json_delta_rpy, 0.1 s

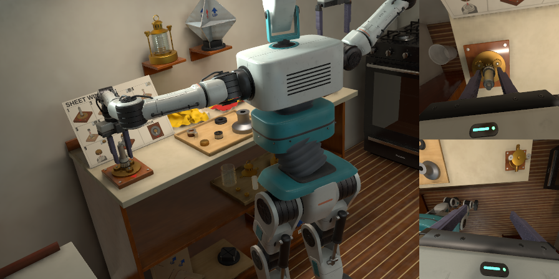R 311 -401 1218, 0 0 -100, 0 -100 0, 128. L 362 572 927, 0 0 -100, 24 -97 0, 48. Base. Camera -1112 751 1648, 84 -31 -44, -40 -90 -13

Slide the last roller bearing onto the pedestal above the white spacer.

{"left": {"position": {"x": -0.1, "y": -0.2, "z": 11.2}}}
